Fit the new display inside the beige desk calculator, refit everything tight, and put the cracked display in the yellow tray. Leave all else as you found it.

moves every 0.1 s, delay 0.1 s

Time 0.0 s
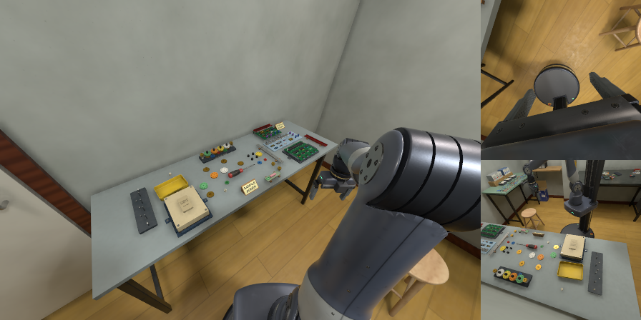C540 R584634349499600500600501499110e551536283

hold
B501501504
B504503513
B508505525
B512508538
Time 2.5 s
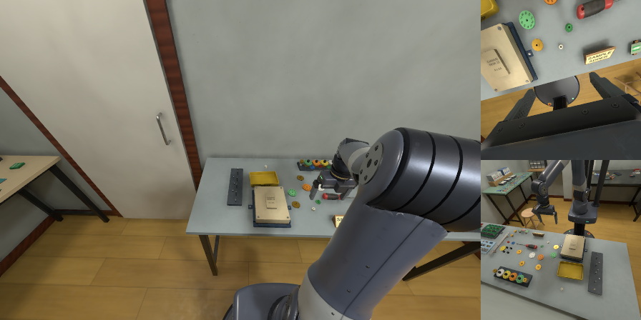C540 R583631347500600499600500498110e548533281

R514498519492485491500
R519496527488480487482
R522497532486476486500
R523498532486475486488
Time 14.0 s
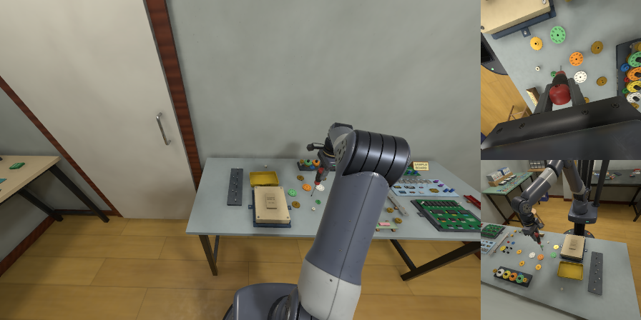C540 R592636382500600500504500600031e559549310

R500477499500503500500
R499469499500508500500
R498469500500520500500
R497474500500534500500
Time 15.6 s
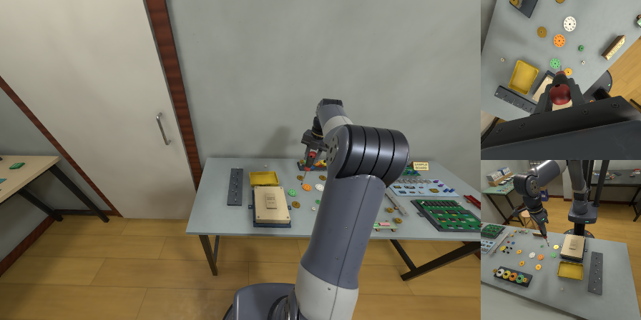C540 R573614384500600500570500429031e549543304

R480499500500554501500
R481499500501553501500
R480499500501554500500
R480499499500554500500
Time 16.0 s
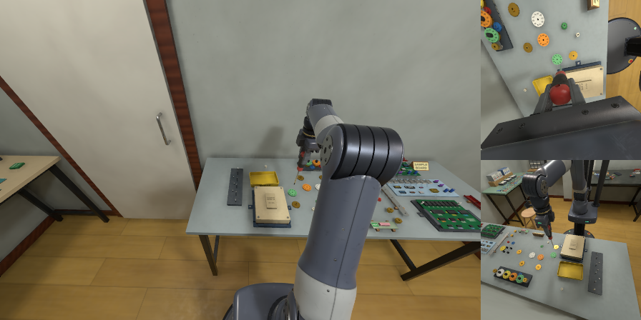C540 R565614384500600500496500400031e546542303

R480500499500554501500
R481501500501554501500
R483504500500552500500
R486507499500548500500
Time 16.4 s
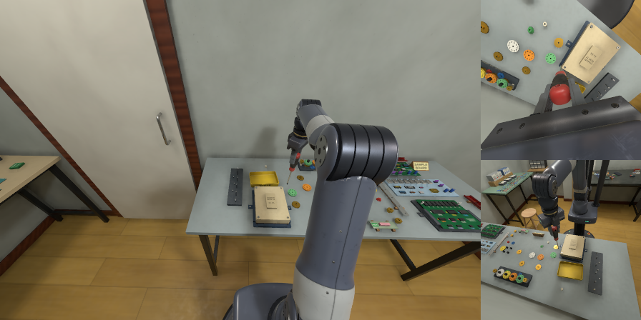C540 R556614384500600500424500435031e543541302

R491507499500536500500
R496505499500523500500
R499503499500511500500
hold
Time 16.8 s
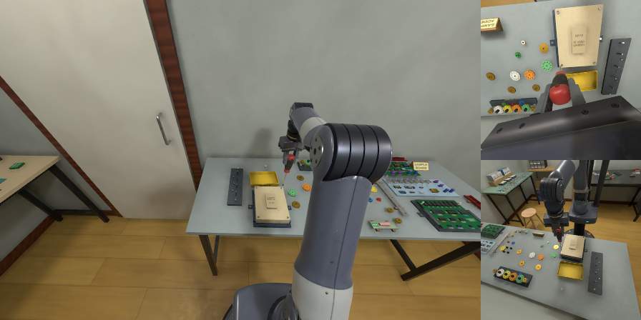C540 R551617384500600500401500485031e541541303

R500499499500501500500
hold
hold
R500505502
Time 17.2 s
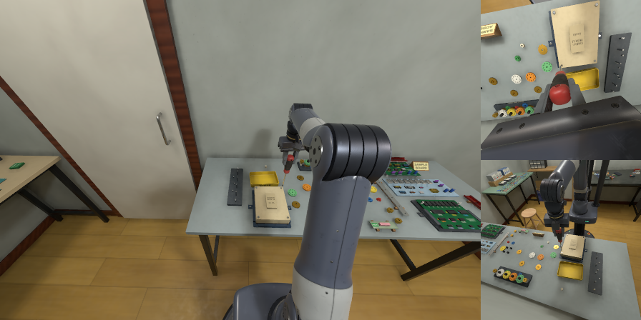C540 R551618384500600500401500488031e541541303

R499511504
R499511503
R500507500501499500500
R500506499501494500500
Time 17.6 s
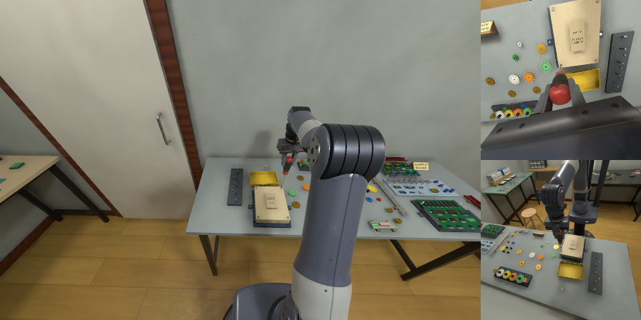C540 R551621386500600499401500488031e541543305

R500505499500486500500
R501504500500469500500
R501504500500451500500
R501504500500443500500
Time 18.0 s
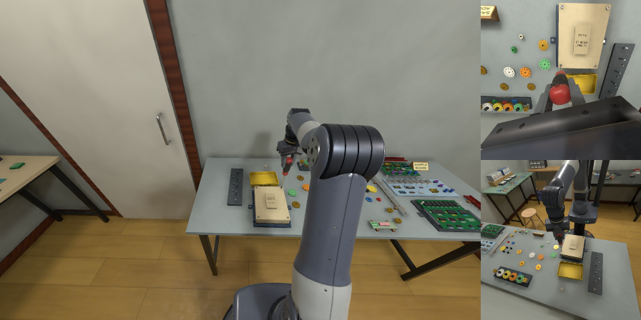C540 R551623386500600500407500464031e541543305

R501504500500442500500
R501504500500442500500
R500504500500442500500
R500504500500442499500
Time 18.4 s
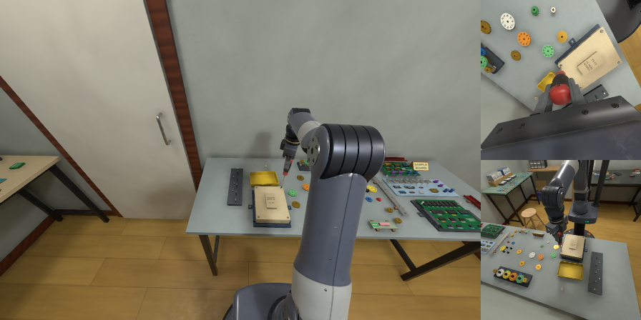C540 R551622386500600500467500406031e541543305

R500504500500442499500
R501504500500442500500
R501504500500441500500
R500504500500442500500
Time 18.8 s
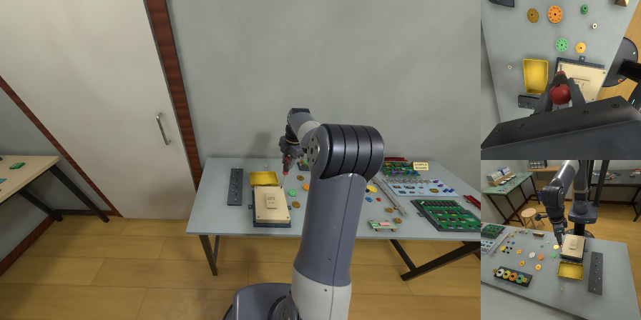C540 R551623386500600500552500414031e541543306

R500504500500442499500
R500504500500443499500
R500504500500442500500
R500504500500442500500
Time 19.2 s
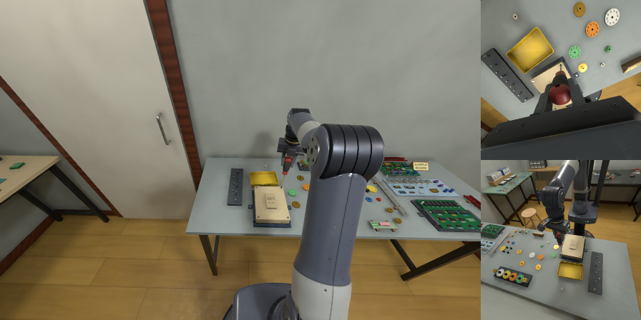C540 R551623387500600500599500484031e541543306

R500504499500442499500
R500504499500442499500
R500504499500442499500
R500504499500442500500
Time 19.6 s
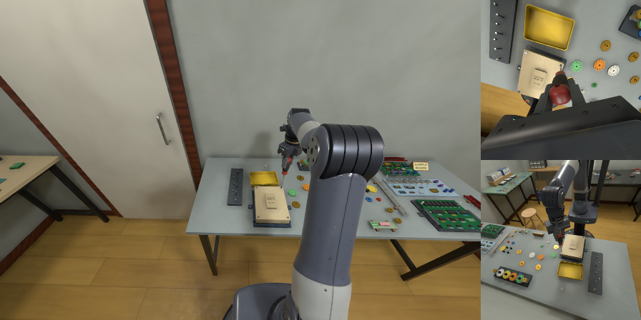C540 R551623386500600500575500566031e541543306

R500504499500442500500
R500504499500441500500
R500504499500442499500
R500504499500442499500
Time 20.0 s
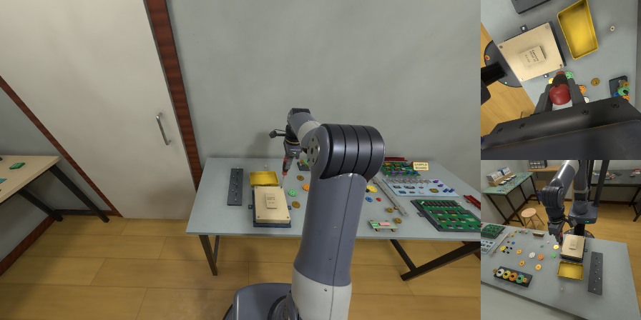C540 R551623386499600500497500600031e541543305

R501504499500442500500
R501504499500442500500
R501504499500446500500
R500504499500467500500
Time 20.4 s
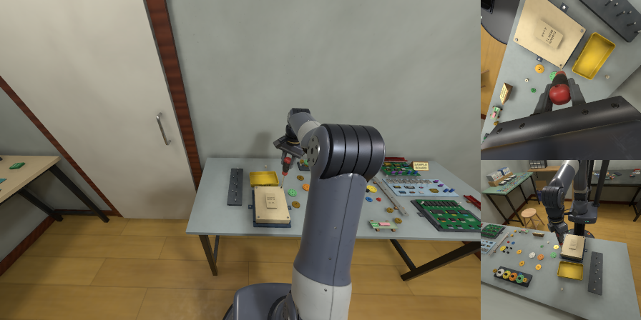C540 R551623386499600500421500562031e541543305

R500504499500488500500
hold
hold
R500498500500505500500
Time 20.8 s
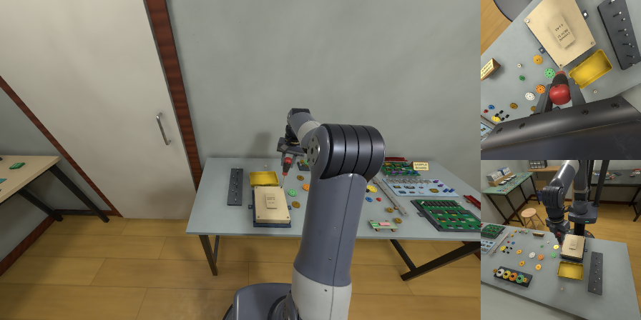C540 R551623386500600500407500536031e541543305

R500492500500511500500
R500491500500518500500
R501495499501527500500
R501498499501540500500
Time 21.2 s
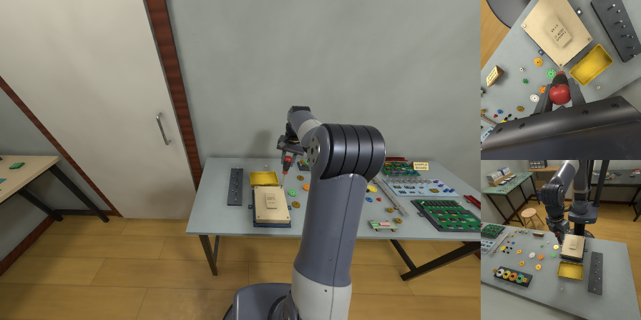C540 R551620386500600500413500550031e541542305

R500499499500551501500
R500499500500555501500
R500499500500557500500
R500499499500557500500
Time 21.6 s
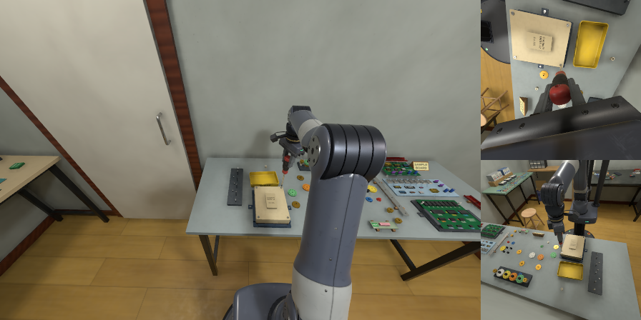C540 R551620386499600500468500595031e541542305

R500499499500556501500
R501499499500557501500
R501499500500558500500
R501500500500557500500
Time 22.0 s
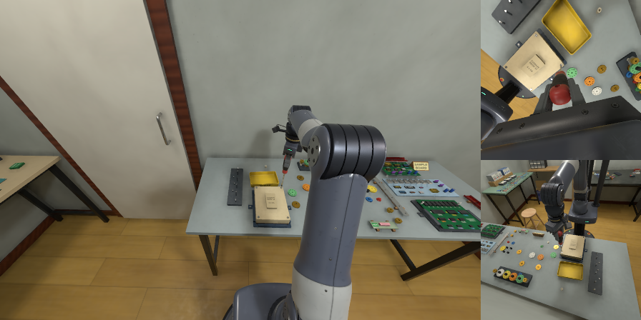C540 R551620386499600500552500586031e541542305

R501500499501557500500
R501499498501557500500
R500499499500557501500
R500499499500557501500
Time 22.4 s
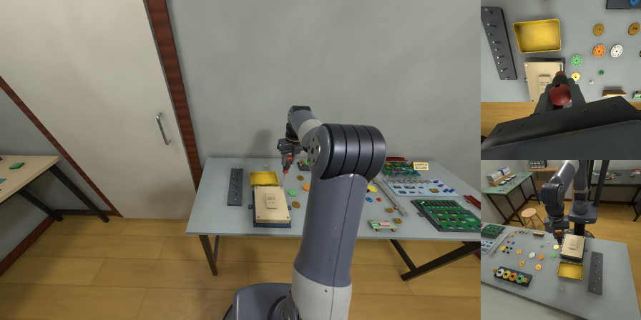C540 R551620386500600501599500516031e541542305

R501499499500557501500
R501499499501557500500
R501499499501557500500
R500499498500558501500
